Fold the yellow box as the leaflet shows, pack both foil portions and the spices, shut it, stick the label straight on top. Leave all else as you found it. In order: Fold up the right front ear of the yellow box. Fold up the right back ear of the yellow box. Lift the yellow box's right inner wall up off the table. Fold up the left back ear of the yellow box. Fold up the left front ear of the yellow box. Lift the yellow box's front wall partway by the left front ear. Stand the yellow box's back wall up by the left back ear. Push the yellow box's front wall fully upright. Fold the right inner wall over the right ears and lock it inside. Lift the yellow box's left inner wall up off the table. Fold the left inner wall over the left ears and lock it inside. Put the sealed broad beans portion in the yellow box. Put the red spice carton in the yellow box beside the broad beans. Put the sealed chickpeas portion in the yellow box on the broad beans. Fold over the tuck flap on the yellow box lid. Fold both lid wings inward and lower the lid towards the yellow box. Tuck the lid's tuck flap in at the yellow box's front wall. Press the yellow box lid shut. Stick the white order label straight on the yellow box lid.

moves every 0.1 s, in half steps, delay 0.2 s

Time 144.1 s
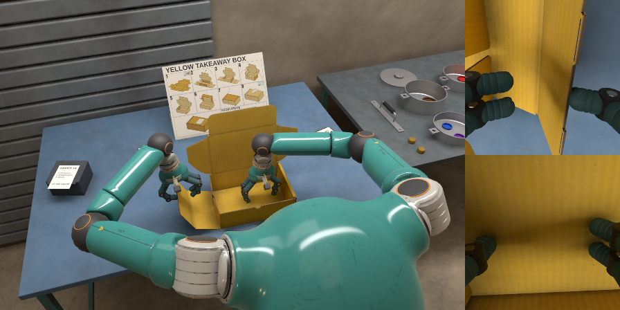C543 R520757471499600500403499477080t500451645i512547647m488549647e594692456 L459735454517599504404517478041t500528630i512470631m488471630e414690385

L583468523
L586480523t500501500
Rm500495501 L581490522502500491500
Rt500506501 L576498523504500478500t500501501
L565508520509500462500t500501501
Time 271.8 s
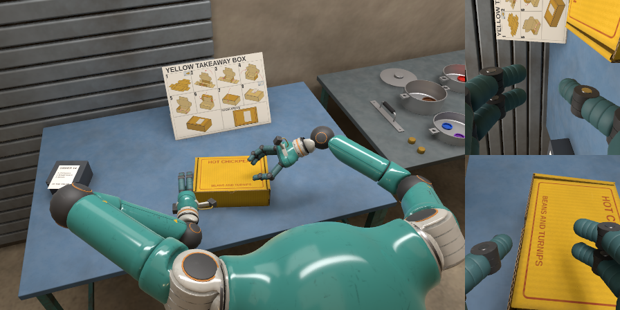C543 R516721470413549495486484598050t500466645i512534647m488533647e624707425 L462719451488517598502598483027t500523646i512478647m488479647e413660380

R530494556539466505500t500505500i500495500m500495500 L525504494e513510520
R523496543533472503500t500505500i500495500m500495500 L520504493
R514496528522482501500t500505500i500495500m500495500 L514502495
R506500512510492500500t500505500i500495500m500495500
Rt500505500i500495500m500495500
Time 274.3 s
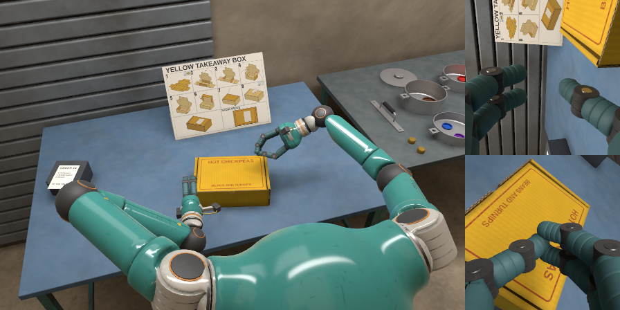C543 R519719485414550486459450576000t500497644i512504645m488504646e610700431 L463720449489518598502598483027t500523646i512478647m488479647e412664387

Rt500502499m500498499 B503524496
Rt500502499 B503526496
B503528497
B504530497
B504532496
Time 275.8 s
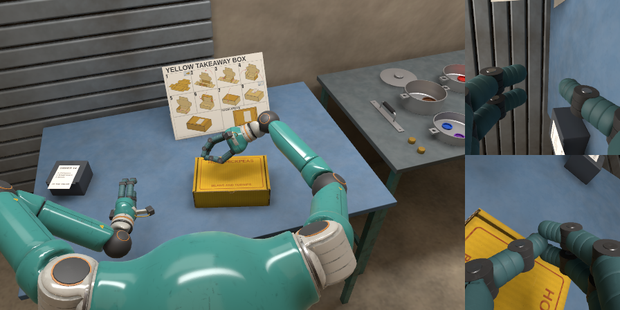C543 R476719482414550490462450578000t500496645i512505646m488504646e563700424 L419720448493518598502598483027t500523646i512478647m488479647e364664389

B505539495
B505540495
B505539494
B505538495
R501500498 B505537495
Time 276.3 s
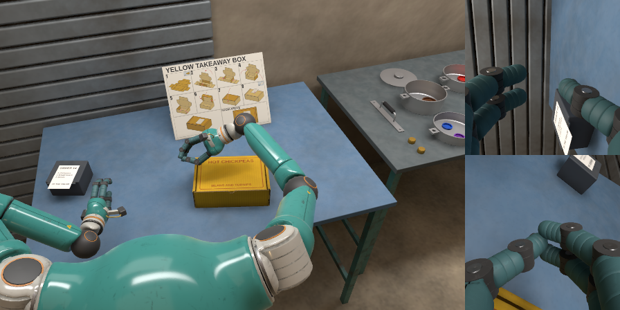C543 R457719481414550492464450579000t500496645i512505646m488504646e543700421 L399720449495518598501598483027t500523646i512478647m488479647e343664390

B504536495
B504535495
B504534496
B504532496
B504530496
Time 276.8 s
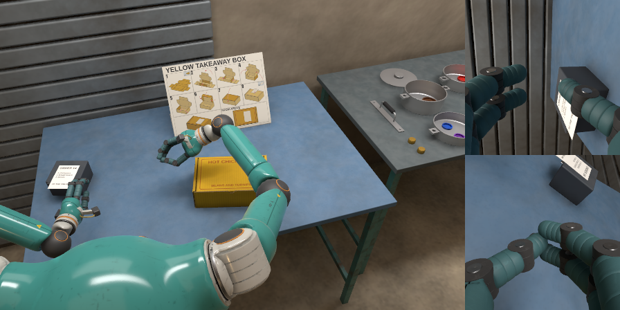C543 R440719481414550493465450580000t500496645i512505646m488504646e525700419 L381720450497518598501598482027t500523646i512478647m488479647e324664392

B503529496
B503527496
B503525497
B503522497
L502500501 B502520497
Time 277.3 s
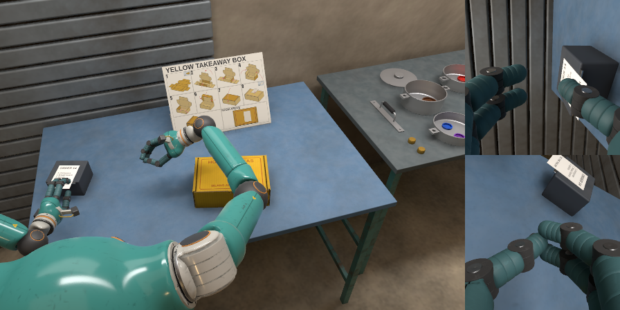C543 R424719481414550495467450580000t500496645i512505646m488504646e510700418 L365720450499517598501598483027t500523646i512478647m488479647e309664394

B502518498
B502515498
B502513498
B501510499
B501507499
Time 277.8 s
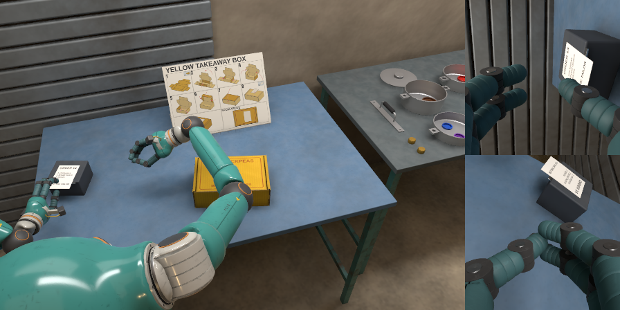C543 R415719481414550496467450580000t500496645i512505646m488504646e500700417 L356720451500517598501598483027t500523646i512478647m488479647e299664395

B500505499
hold
hold
hold
hold
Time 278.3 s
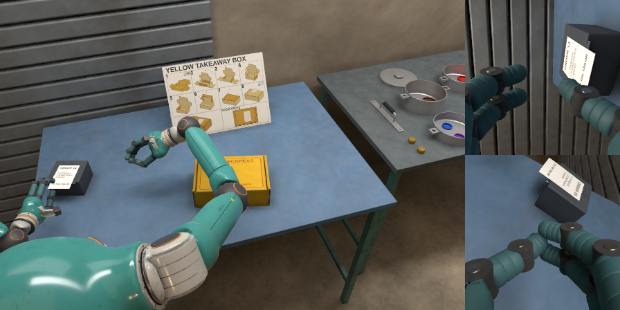C543 R413719481414550496468450581000t500496645i512505646m488504646e496700417 L354720451500517598501598483027t500523646i512478647m488479647e295664396

hold
hold
L491526511
L483554522
L477570527e508536506
L477572530e511534509
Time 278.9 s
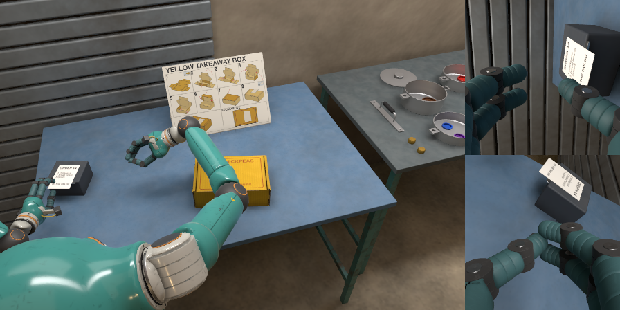C543 R413719481413550496468450580000t500496645i512505646m488504646e496700417 L353722452500518598500598482027t500523646i512478647m488479647e295665395

L480564533e511532509
L485550536
L489530537
L496514535
L498504529
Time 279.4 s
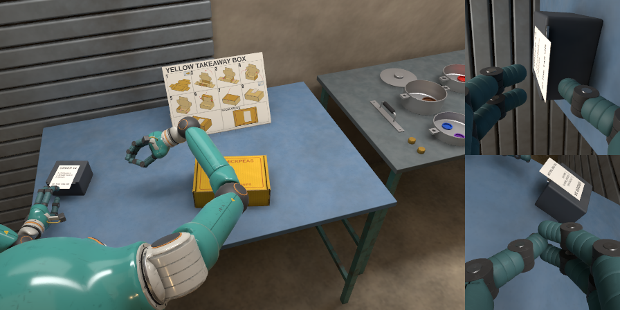C543 R413719481414550496467450581000t500496645i512505646m488504646e496700417 L348739460500517598500598483027t500523646i512478647m488479647e298674397

L499500524
L500500520
L501502516e510494507
L501500508e508494506
hold
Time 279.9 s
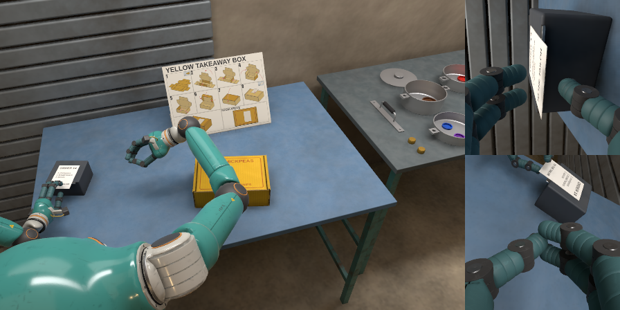C543 R413719481413550496468450581000t500496645i512505646m488504646e497700417 L347741469500517598501598483027t500523646i512478647m488479647e300675399

hold
hold
hold
hold
hold
L500498500
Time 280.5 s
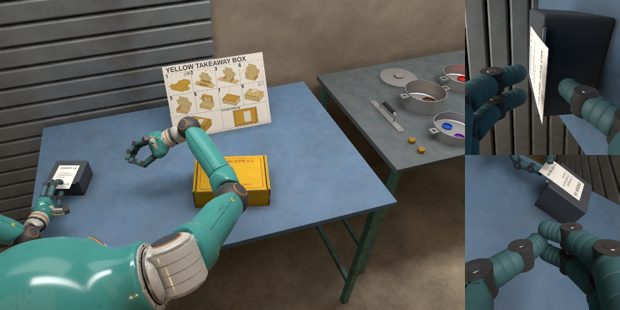C543 R413719481413550496468450581000t500496645i512505646m488504646e496700417 L347741470500517598500598483027t500523646i512478647m488479647e301675399

hold
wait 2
L499504504t500494500i500505500m500505500
L498506509
L498504506t500494500i500505500m500505500
Lt500494500i500506500m500505500
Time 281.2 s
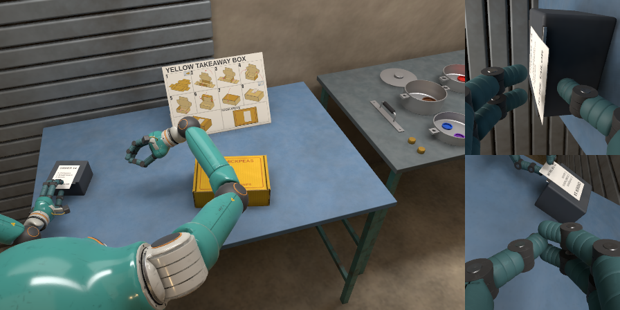C543 R413719481413550496468450581000t500496645i512505646m488504646e496700417 L347742471500517598500598483023t500520646i512480647m488481647e301675399

Lt500494500i500505500m500505500
Lt500494500i500506500m500505500
Lt500494500i500506500m500505500
Lt500494500i500506500m500505500
Lt500495500i500506500m500505500
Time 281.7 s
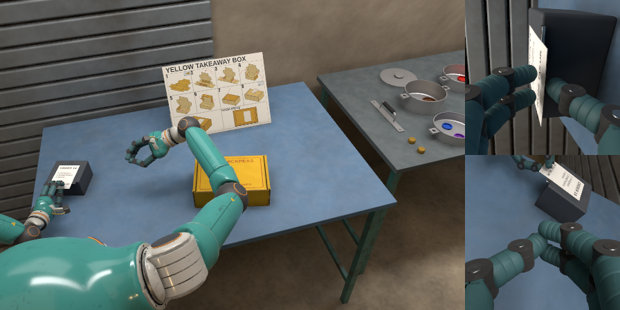C543 R413719481413550496468450581000t500496645i512505646m488504646e496700417 L347742471500517598501598483006t500511646i512488647m488488647e301675399

Li500505500m500505500
Lt500498499i500502499m500501499
L500498503t500494497i500504497m500503498
L499488504t500491495i500506496m500505497
L499474504t500491495i500508496m500507497
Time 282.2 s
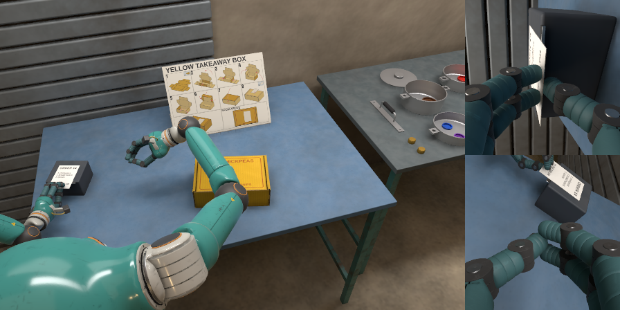C543 R413719481413550496468450581000t500496645i512505646m488504646e496700417 L347742471500517598501598483000t500508646i512492648m488491647e301675399

L499466504
L499462504e494468498
L500454503i500507498e494462498
L502448504t500492497
L501442498
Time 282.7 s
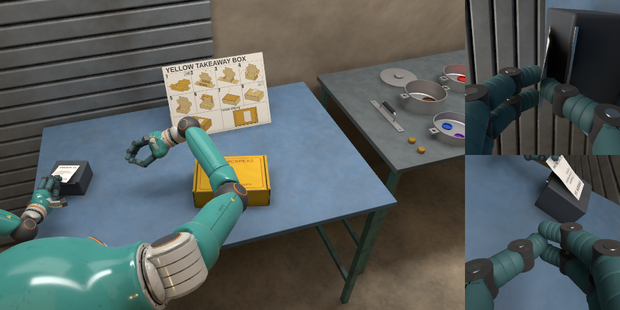C543 R413719481413550496468450581000t500496645i512505646m488504646e496700417 L347734472500517598501598483000t500506645i512493646m488492646e299670399

L503434490e487454485
L516436467499498502500e491458488
L531444443499494502500e500470497
L545462421497490500500e513494513
L551476410498488499500e528512529
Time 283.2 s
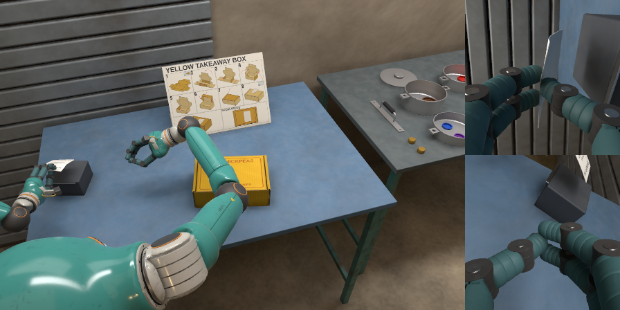C543 R413719481413550496468450581000t500496645i512505646m488504646e496700417 L349718467499518598500598482000t500506645i512493647m488492646e296658395

L545490418497490500500e534524534
L536492437497492500500e533524530
L521496466
hold
hold
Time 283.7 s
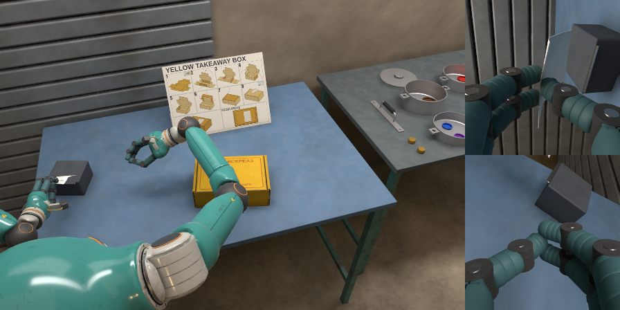C543 R413719481413550496468450581000t500496645i512505646m488504646e496700417 L360712447491521597502598479000t500506645i512493647m488492646e302661401

hold
hold
L500500500
B500499500
B500497500
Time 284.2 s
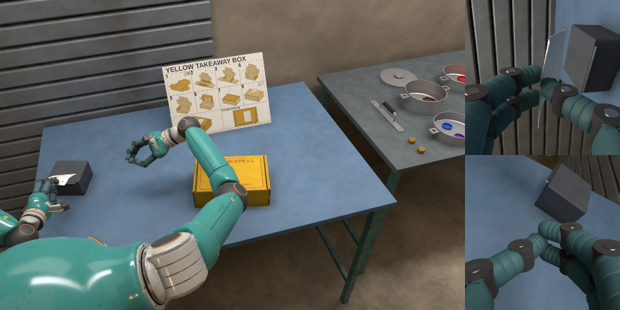C543 R413719481413550496468450581000t500496645i512505646m488504646e496700417 L360713447490521597502598479000t500506645i512493647m488492646e303662402

B500494499
B500491499
B500488499
B500485499
B500482498
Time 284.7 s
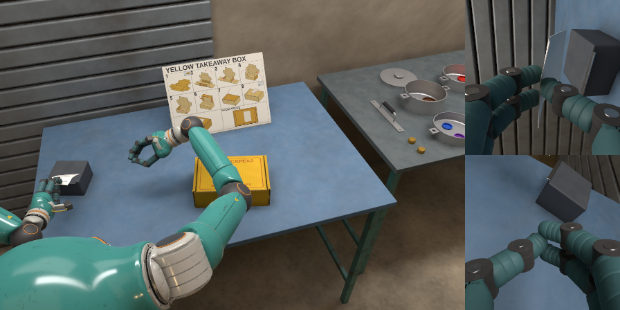C543 R416719481413550496468450581000t500496645i512505646m488504646e499700417 L363713447491521597502598479000t500506645i512493647m488492646e306662403

B500479497
B500476497
B500474498
B500472497
B500470497
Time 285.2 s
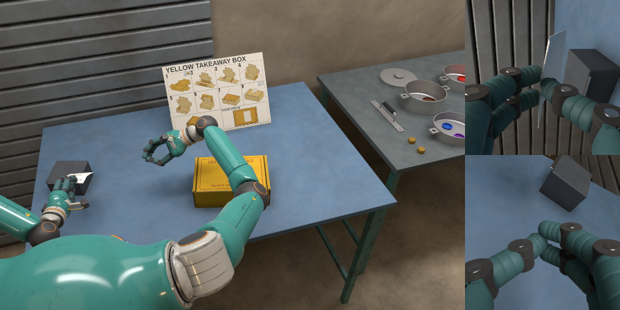C543 R429719482413550497468450581000t500496645i512505646m488504646e510700417 L375713448491521597502598479000t500506645i512493647m488492646e317662404

B500468497
B501466497
B501464496
B500463496
B500462496
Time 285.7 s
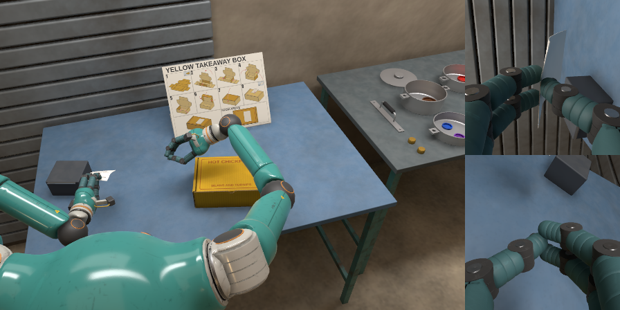C543 R446719483413550498469450581000t500496645i512505646m488504646e528700418 L392713450492521598501598479000t500506645i512493647m488492646e334662407

B500462496
B500461496
B500461496
B500461496
B500461496
